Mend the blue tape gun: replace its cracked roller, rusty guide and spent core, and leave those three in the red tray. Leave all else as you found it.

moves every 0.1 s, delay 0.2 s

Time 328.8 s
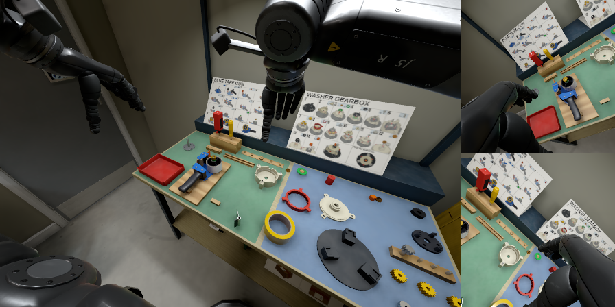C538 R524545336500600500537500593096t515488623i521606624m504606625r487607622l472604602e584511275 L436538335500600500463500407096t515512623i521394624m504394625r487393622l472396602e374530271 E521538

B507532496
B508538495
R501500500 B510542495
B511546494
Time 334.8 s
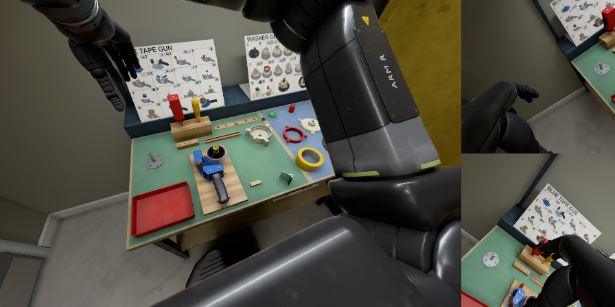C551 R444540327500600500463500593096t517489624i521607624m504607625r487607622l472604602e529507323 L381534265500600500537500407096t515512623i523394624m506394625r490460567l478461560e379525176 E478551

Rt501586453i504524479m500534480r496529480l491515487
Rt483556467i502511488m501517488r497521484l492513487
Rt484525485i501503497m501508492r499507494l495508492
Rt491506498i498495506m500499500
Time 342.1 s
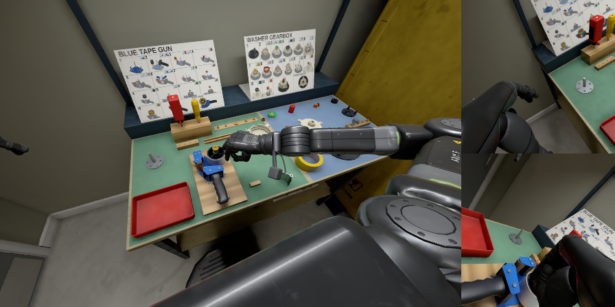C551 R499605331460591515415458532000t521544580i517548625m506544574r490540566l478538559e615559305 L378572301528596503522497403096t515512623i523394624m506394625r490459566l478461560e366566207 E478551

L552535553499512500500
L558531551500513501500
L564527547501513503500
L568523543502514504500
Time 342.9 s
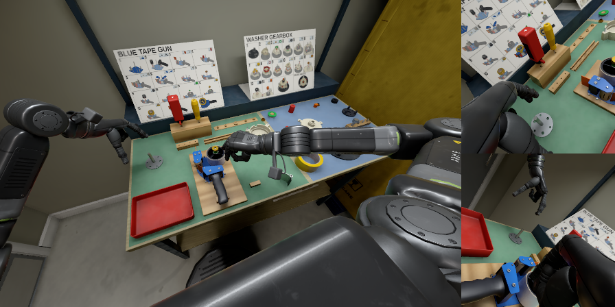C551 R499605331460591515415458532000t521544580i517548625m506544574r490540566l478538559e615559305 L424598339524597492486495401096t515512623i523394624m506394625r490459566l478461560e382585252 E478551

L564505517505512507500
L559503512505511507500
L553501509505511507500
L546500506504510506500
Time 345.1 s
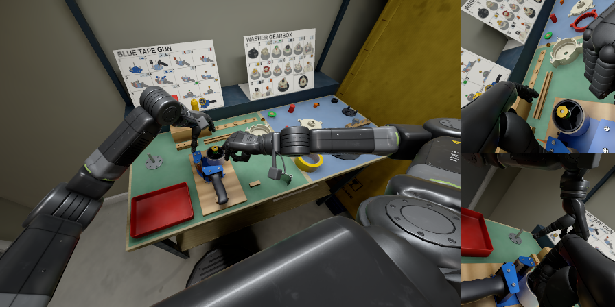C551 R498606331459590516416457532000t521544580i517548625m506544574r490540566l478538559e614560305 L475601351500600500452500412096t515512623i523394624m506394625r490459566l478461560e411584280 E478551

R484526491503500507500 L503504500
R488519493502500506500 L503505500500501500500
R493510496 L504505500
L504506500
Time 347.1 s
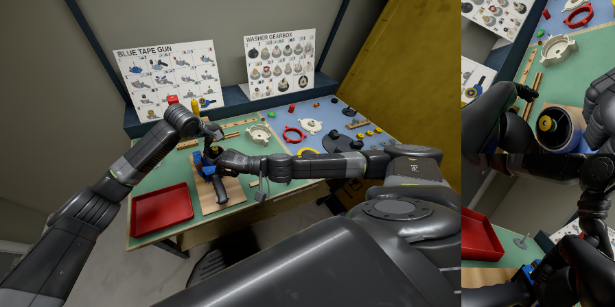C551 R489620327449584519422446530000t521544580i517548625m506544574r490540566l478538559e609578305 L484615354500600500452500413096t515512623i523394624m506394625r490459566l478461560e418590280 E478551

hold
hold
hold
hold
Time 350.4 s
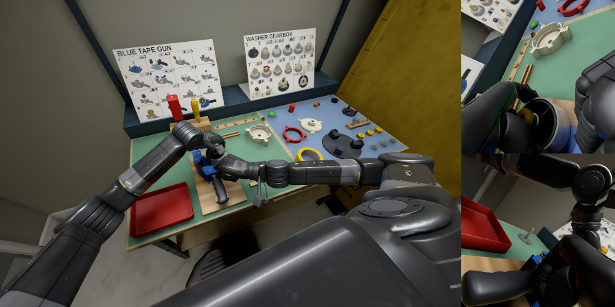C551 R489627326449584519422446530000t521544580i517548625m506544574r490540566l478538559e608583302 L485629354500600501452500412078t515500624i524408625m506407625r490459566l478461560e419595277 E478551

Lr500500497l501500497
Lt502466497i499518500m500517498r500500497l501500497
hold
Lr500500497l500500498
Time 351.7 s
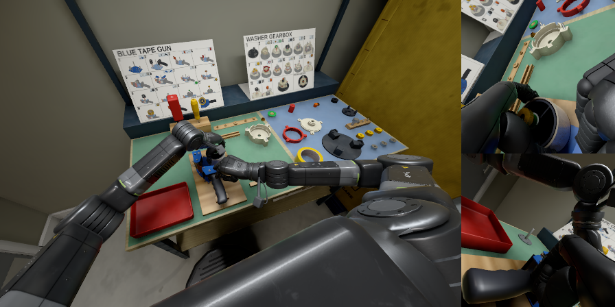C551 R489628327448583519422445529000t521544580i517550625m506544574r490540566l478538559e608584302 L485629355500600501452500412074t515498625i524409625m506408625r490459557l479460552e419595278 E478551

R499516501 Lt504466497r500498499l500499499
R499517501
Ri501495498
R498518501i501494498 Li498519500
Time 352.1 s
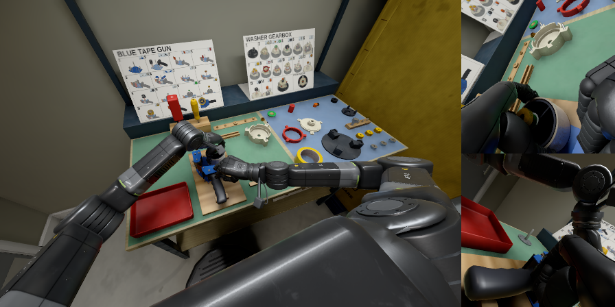C551 R489628327447583520422444529000t521544580i517551625m506544574r490540566l478538559e608585301 L484629355500600501452501412074t514498625i524409626m506408625r490458556l478459551e419595278 E478551

Ri501493498
Ri502491497
Ri501492498
Ri501492497
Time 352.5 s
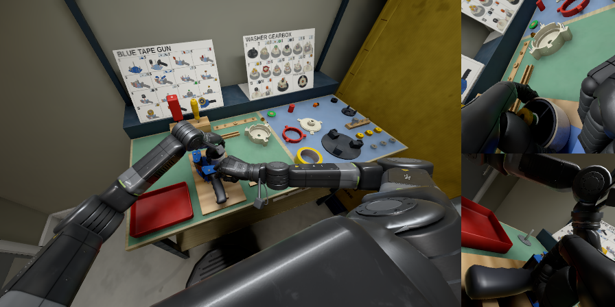C551 R489628327447582520423443528000t521544580i516552626m506544574r490540566l478538559e608585301 L484629355500600501452501412074t514498625i524408626m506408625r490457556l478458551e418595278 E478551

Ri501492497 Lt505466497
hold
R498518502i502488496 L499496500
R498518502498501497500 L499494500
Ri502490497 L499493500
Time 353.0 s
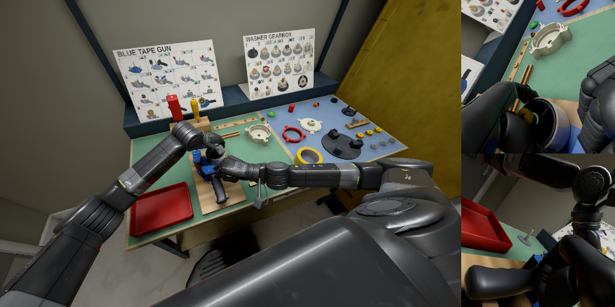C551 R488628327447582520423443528000t521544580i517552626m506544574r490540566l478538559e608585301 L484629355500600501452501412074t514498625i524408626m506408625r490457556l478458551e418595278 E478551

Ri502489496 L500492500
L500492500
Ri501491497 Lt503475499i498515500m500514499
Lt500491500i499505500m500504500
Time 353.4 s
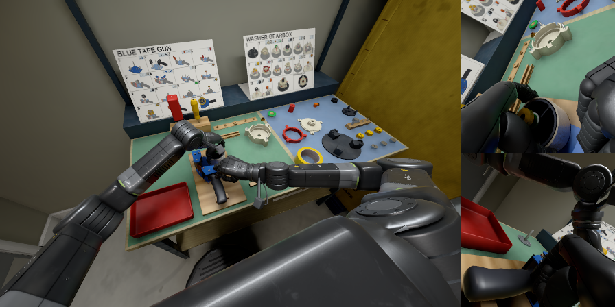C551 R488628327447582520423443528000t521544580i517549625m506544574r490540566l478538559e608586301 L484628354500600500452500413074t515497625i524408626m506408625r490457556l478458551e419595278 E478551

Lt499500500i500499500m500499500
Ri502490496 Lt499501500i501499500m500498500
Lt500501500i501498500m500498500
Ri502489496 Lt500502500i500498500m500498500
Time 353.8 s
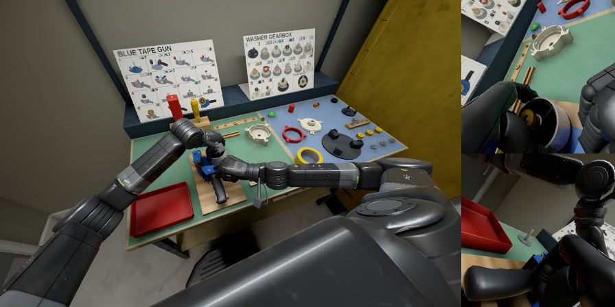C551 R488628327447582520423443528000t521544580i517550625m506544574r490540566l478538559e608586301 L485626355500600501452501413076t515499624i523407625m505407625r490457556l478458551e419594279 E478551

Ri502487495 Li500498500m500498500
L498500502
Lt500501500r500501501l500501501
Ri502487495 Lm501500500r500501502l501503503
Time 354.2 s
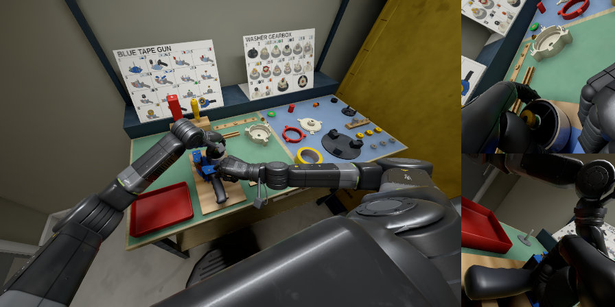C551 R488628327447582521423443528000t521544580i517551625m506544574r490540566l478538559e608586301 L485626355500600501452501413082t515501624i524405625m505404625r490457556l478458551e418594279 E478551

Ri503486495 Lt500501500r500502506l500501504
Lr500501504l501501503
Ri502486494 Lr500503504l501500506
R499519497i496488495 Lr500501505l501501504
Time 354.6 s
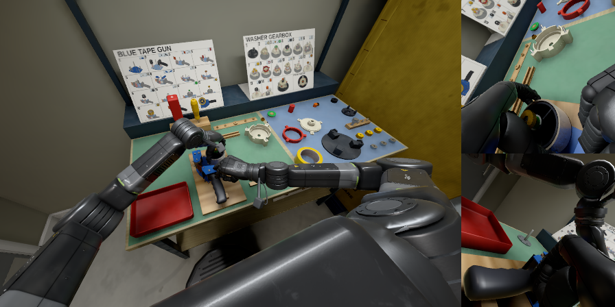C551 R488628327447582521423443528000t521544580i518549625m506544574r490540566l478538559e608586301 L485626355500600501452501412083t515502624i524404625m506404625r490458558l478461553e419594279 E478551

Ri496489495 Ll500500504
L499500500
Ri502489495 L499501502
R500518502i503486494 Lr500500501
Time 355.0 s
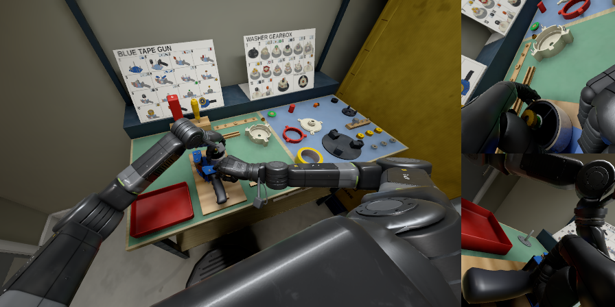C551 R488628327447582520423443528000t521544580i517548624m506544574r490540566l478538559e608586301 L485626355500600501452501412084t515503624i524404625m506404625r490460565l479461558e419594279 E478551

hold
Ri503486494
Ri503485494 L498500501
hold
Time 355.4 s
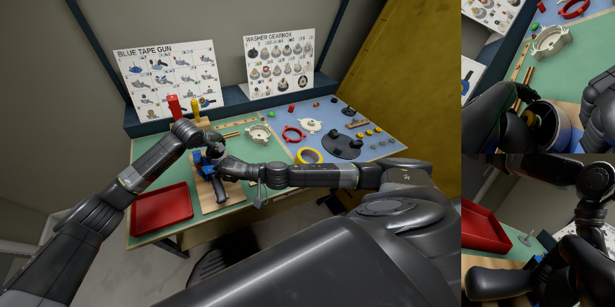C551 R488628327447582520423443528000t521544580i517550625m506544574r490540566l478538559e608586301 L485626355500600501452501412084t515503624i524404625m506404625r490460566l479461559e419594279 E478551

R499515499i500485493
R500511501499501497500
R500507501i503484493
R500503499499500499500i502484493 Lt500498500i500502500m500502500
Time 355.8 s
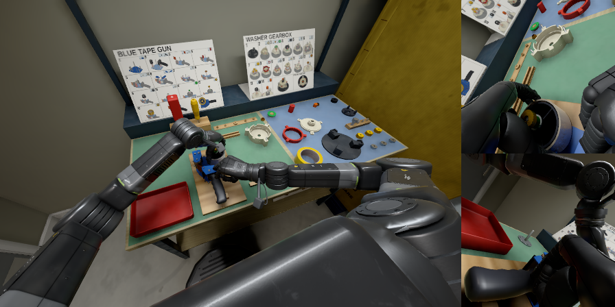C551 R488628327447582520423443528000t521544580i517549625m506544574r490540566l478538559e608586301 L485626355500600501452501412084t515503624i524404625m506404625r490460566l479461559e419594279 E478551

R500499498 Lt500495500i500505500m500505500
R501496498500500500500
R501493498 Lt500498500i500505500m500505500
R500490497 Lt500498500i500501500m500501500
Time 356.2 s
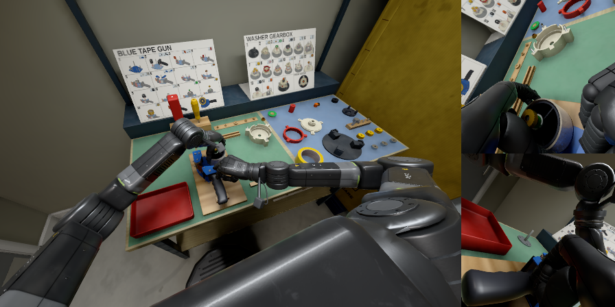C551 R489627326447583520423444529000t521544580i518542623m506544574r490540566l478538559e609585301 L485627354500600500452500412080t515501624i524406625m506406625r490460566l479461559e419594278 E478551

R500489497501500500500i499504502 Lt500494501i499502501m500501500r500500498l500500499
R502489496i499507503 Lr500500497l500500497
R506488495i499508503 Lt501493501i500503500m500502500
R508487495i499505502 Lr500500497
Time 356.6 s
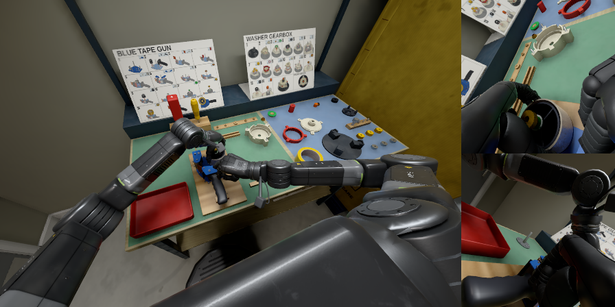C551 R489624325447582520423443528000t521543581i519539621m506544574r490540566l478538559e609583301 L485626354500600501452500412078t515501624i524408625m506408625r490460566l478461559e419594278 E478551

R506492496 Lr500499498l501499498
Ri499502501
Ri500501500
Ri500501500
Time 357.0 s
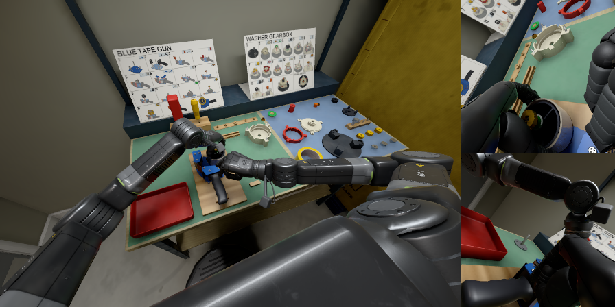C551 R492620324447582521423443528000t521543580i518546624m506544574r490540566l478538559e612579300 L485626355500600500452500412077t515500625i524408625m506408625r490460562l478461556e419594278 E478551

hold
hold
hold
hold
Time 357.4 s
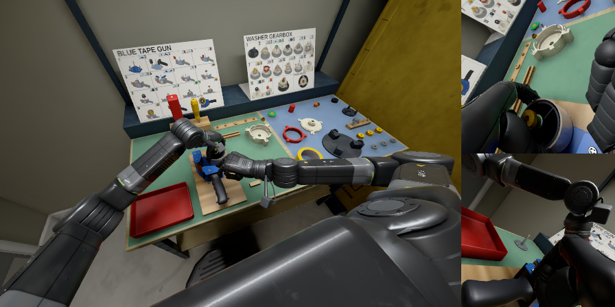C551 R492620324447582521423443528000t521544580i517548624m506544574r490540566l478538559e612579300 L485627354500600500452500412077t515500625i524408625m506408625r490459561l479460555e419594278 E478551

L500499499
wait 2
R505494499 L500495499
R511488500 L500492498
R516483500 L500488498
R518481500 L499486499t500495500r500499499
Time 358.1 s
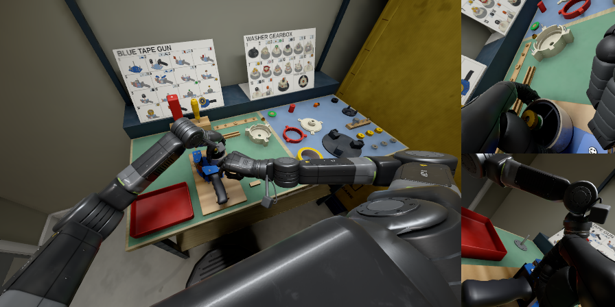C551 R493618324447582521423443528000t521544580i517548624m506544574r490540566l478538559e613578300 L485626354500600501452500412077t515500625i524408625m506408625r490459561l479460555e419594278 E478551

R519480499 L499480499
R518481500 L499475499
R515484500 L500473499
R510488500 L500473499
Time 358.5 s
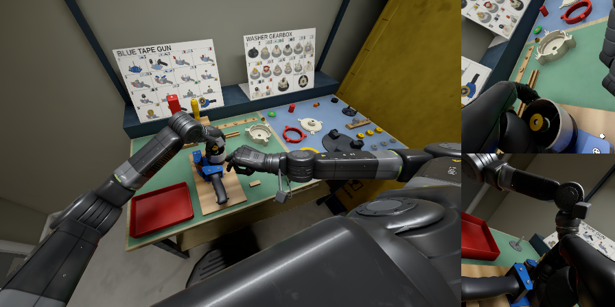C551 R501611324447582521423443528000t521544580i517548624m506544574r490540566l478538559e619567296 L485619354500600501452501412077t515499624i524408625m506408625r491458561l479460555e419592279 E478551

R505493500 L499474499
L499477500
L499486499
hold
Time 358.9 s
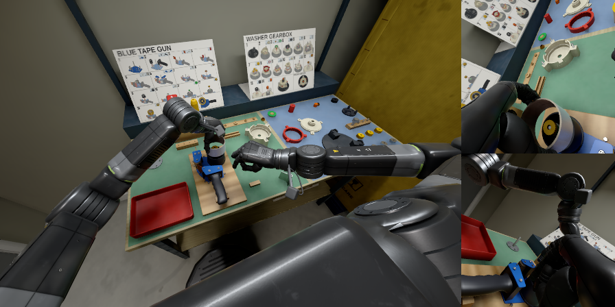C551 R505607325447582521423443528000t521544580i517548624m506544574r490540566l478538559e622559293 L485609354500600501452501412077t515499624i524408625m506408625r491458561l479460555e418587282 E478551

hold
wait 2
Ri500498500 L499499500
Rt500501507i499507502m500500504
Rt498493528i500522505m499502520
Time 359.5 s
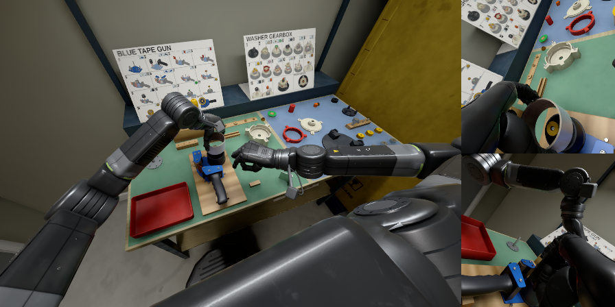C551 R505607325447582521423443528000t521544580i517548624m506544574r490540566l478538559e622559293 L485607354500600501452500412077t515499624i524408625m506408625r491458561l479460555e418586283 E478551

Rt496469542i502542503m499523542
Rt495450535i506547499m500555545l501501500
Rt496452516i505531497m501553529
Rt499474501m501536508
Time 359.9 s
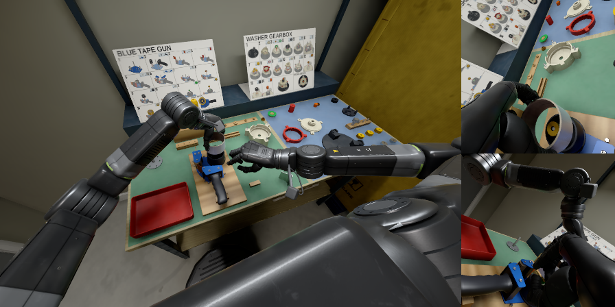C551 R505607325447582521423443528022t518528617i518577629m505554607r490540566l478538559e622559293 L485607354500600500452500412077t515499624i524408625m506408625r491458561l479460555e419586283 E478551

Rt500488497i503510497m501517500
Rm500509500
hold
Rm500502500 L497494497
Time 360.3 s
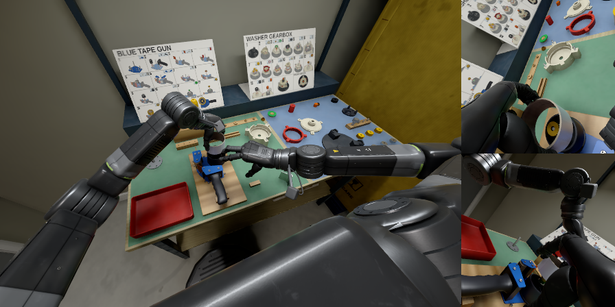C551 R505607325447582521423443528096t516490623i523601626m506603625r490540566l479539559e622559293 L485607354500600501452500412077t515499624i524408625m506408625r491458561l479460555e419586283 E478551

L494485494
L486483486500499500500
L476489476
R495497502500501500500t499511502i500496500m500494500 L467496467
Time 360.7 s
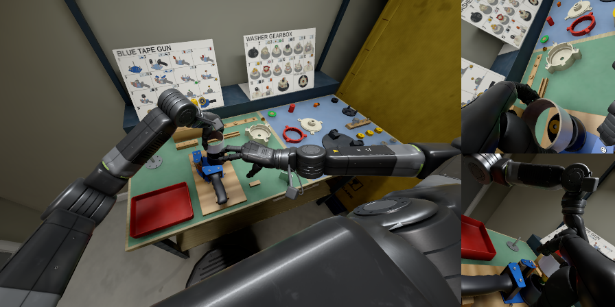C551 R505607325447582521423443528096t516488623i524602625m506606626r490540566l479539559e622559293 L483603353500600501452501412077t515499624i524408625m506408625r491458561l479460555e417585283 E478551

R490494507500503499500t499517502i500491500m500489500 L462498462
R484491515499506497500t500516501i500491500m500489500 L460499460499499500500
R479488522498508495500t500511500m500489500 L459500459e461505466
R473485528497510493500t500503500i500494499m500490500 L459501459499499500500
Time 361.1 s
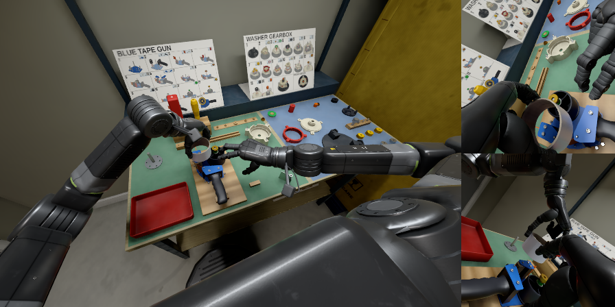C551 R503606327448583522423444531081t515500625i524594627m506598626r490540566l479539559e621561294 L470601340500600501453501412077t515499624i524408625m506408625r491458561l479460555e406587275 E478551

R468482533496511492500t500505500i500500499m500498500 L459501460
R464480536495513492500t500506500i500499500m500499500r500500498l500500498e453516547 L459503459
R463479537495514492500t500501500i500498500m500498500r500499500l501500500e447511547 L460506459499499500500
R464479537495514492500t500501500i500497500r500499500 L461511461
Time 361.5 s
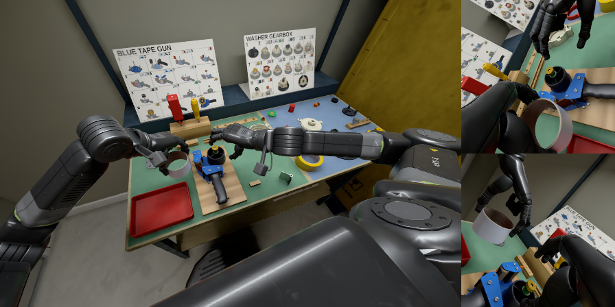C551 R492600340460588524424453544067t515508625i524590625m506590626r490540566l479539559e611569307 L454601323500600501454501411076t515499624i524408625m506408625r491458561l479460555e390589260 E478551

R464479538494514492500t500502500i500497500m500496500r500500499l500500499 L462517462
R464479538494514493500t500498500m500499500r500500501l500500501 L465521464
R464479538494514493500 L470524469500499500500
R465479538494514493500r500500501 L477525476
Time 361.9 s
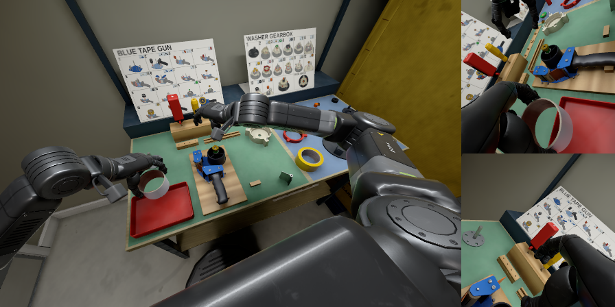C551 R478592355475594522429466562061t515511625i524587626m506586626r490540565l479539558e588571325 L438607308500600500455500411076t515499624i524408625m506408625r491458561l479460555e378589237 E478551

R465480538494514494500 L485524484
R465480540493514495500e440477513 L492517491
R466481541493515495500
R467480540493514496500 L501501499
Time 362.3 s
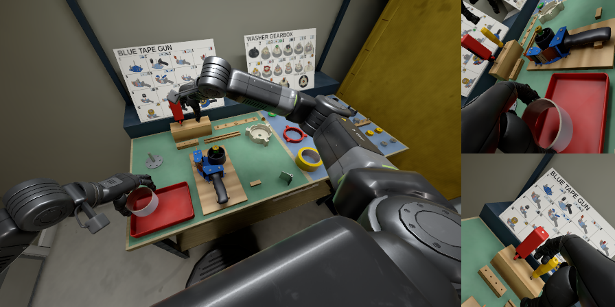C551 R464584371488598516440480577064t515508625i524586626m506587626r490540566l479539560e563566336 L430617299500600501456500410076t515499624i524408625m506408625r491458561l479460555e373586218 E478551

R468482539493514496500
R471484536494513497500 L501499499
R475490531495511497500
R480498526496509498500
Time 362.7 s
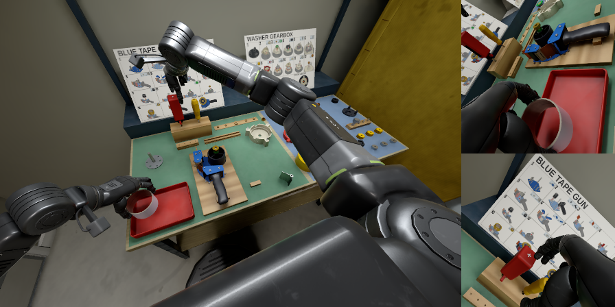C551 R450577386497600506455494589064t515508625i524586626m506587626r490540566l479539560e538555337 L429619299500600500456500410076t515499624i524408625m506408625r491458561l479460555e373586215 E478551

R489509517498506499500
R496516510500504500500
R501513506
hold
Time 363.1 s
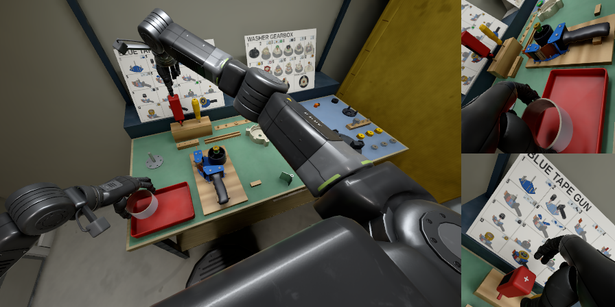C551 R443577395501600500464501593064t515508625i524586626m506587626r490540566l479539560e518547331 L430619299500600500456500410076t515499624i524408625m506408625r491458561l479460555e374586215 E478551

hold
R502499499
hold
hold
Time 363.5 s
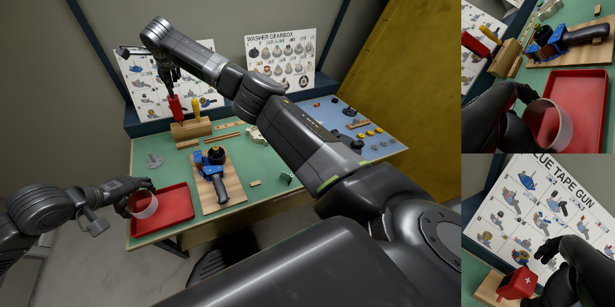C551 R442580396500600500466500594064t515508625i524586626m506587626r490540566l479539560e516549331 L429619299500600500456500410076t515499624i524408625m506408625r491458561l479460555e373586215 E478551

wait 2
R503498500 L502499500
R504498500 L503499500
hold
L502498500
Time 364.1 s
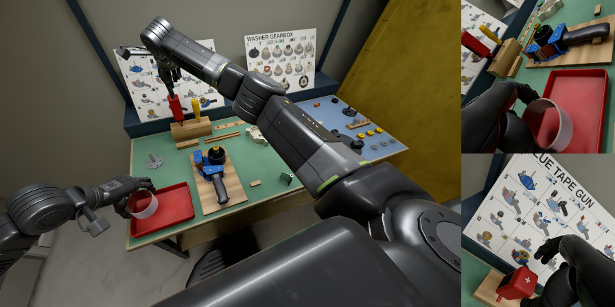C551 R443580396500600500466500594064t515508625i524586626m506587626r490540566l479539560e517549331 L429619299500600500456500410076t515499624i524408625m506408625r491458561l479460555e373586215 E478551

hold
hold
R501508499 L502506499
R501518499 L502512499
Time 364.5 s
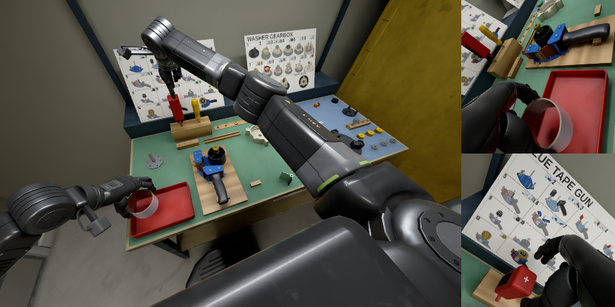C551 R443580396500600500466500594064t515508625i524586626m506587626r490540566l479539560e517549331 L430619299500600500456500410076t515499624i524408625m506408625r491458561l479460555e374586216 E478551

R501527499500501500500 L502517499
R501528499 L501517500
R501530499500501501500 L501517500
R500528498500501501500e501511501 L501516499
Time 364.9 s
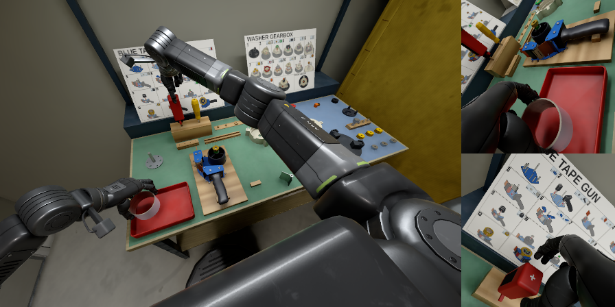C551 R443586396500600500466500594064t515508625i524586626m506587626r490540566l479539560e518553331 L430623299500600500456500410076t515499624i524408625m506408625r491458561l479460555e374588215 E478551

R501525498499501500500e500509499 L501515499
R501518499500501500500 L502513499t499496501
R501511499 L501508499t500499500i500501500m500501500
Lt500501500i500499500m500499500
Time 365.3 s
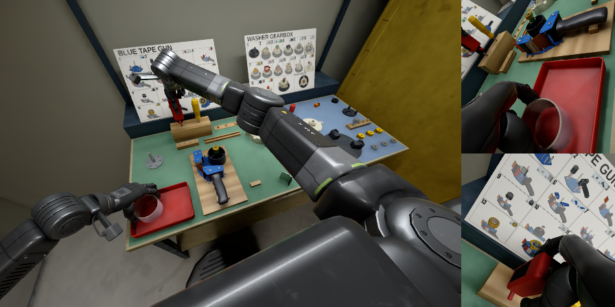C551 R443598396500600500467500595064t515508625i524586626m506587626r490540566l479539560e519558331 L430630299500600500456500410076t515499624i524408625m506408625r491458561l479460555e375590213 E478551

Li500498500m500498500
Lt500502500i500498500m500497500
Lt500502500i500497500m500497500
Lt500504500i500495500m500496500r500500501l500500501
Lr500500502l500500502
Ll500501503
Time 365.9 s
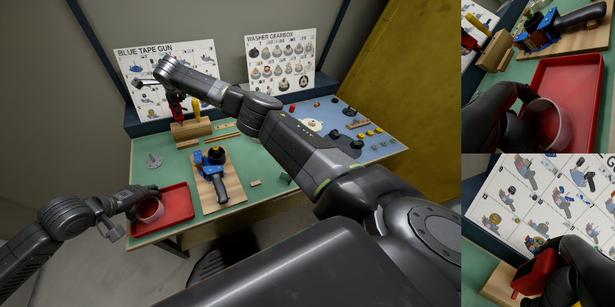C551 R442601396500600500468500595064t515508625i524586626m506587626r490540566l479539560e519560331 L430632299500600500456500410083t515503624i524404625m506404626r491458561l479460555e376591212 E478551

Lr499500502
Li499501500r499500502l500501502
hold
Lr500500502l500500501
Lr500501501
Lr500501501
Rt500502500i500498500m500497500 Lr500501501
Rt500504500i500496500m500495500
Rm500495500
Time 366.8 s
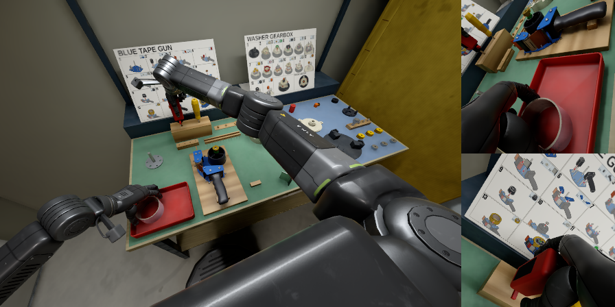C551 R442601396500600500468500595064t515508625i524586626m506587626r490540566l479539560e518560331 L430632299500600500456500410088t515505624i523402625m506402626r490459565l478461559e376591212 E478551

Rt500504500i500496500m500495500
Rt500504500i500495500m500495500
Rt500504500m500495500
Rt500504500i500495500m500495500
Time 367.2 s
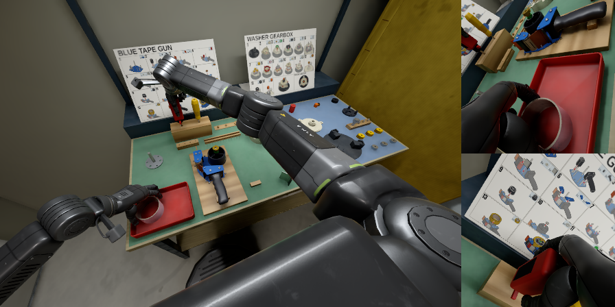C551 R442601396500600500468500595054t515512625i524582626m506580626r490540566l479539560e518560331 L430632299500600500456500410088t515505624i523402625m506402625r490460566l478461559e376591212 E478551

Rt500504500i500495500m500494500
Rt500504500i500494500m500494500
Rt500504500i500494500m500499500
Rt500504500i500494500
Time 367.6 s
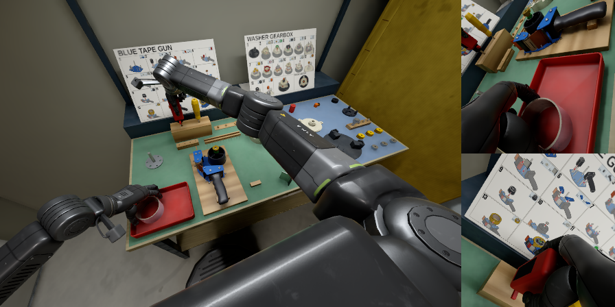C551 R442601396500600500468500595043t515517625i524575626m506574626r490540566l479539560e518560331 L430632299500600500456500410088t515505624i523402625m506402625r490460566l478461559e376591212 E478551

Rt500508498i500495499m500495498
Rt502529492i499486496m500485495r500501498l500500498
Rt505545481i497477492m499477490r500500497
Rt506550477i497474491m499475489l501500497
Rt506550476i497473490m499474489r500500497
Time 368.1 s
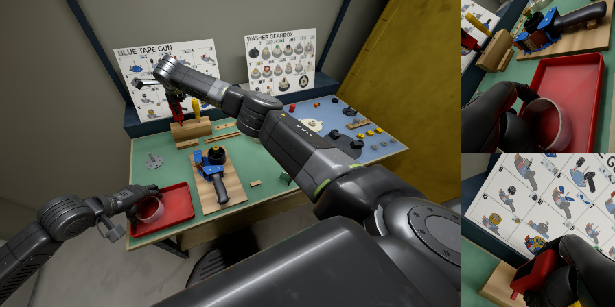C551 R442601396500600500468500595037t515520624i524572626m506572625r490540566l479539559e519560331 L430632299500600500456500410088t515505624i523402625m506402626r490460566l478461559e376591212 E478551

Rr500500497l501501497
Rr500500497
Rr500500497l500500498
R502496500r500500497l500500498 L501497500
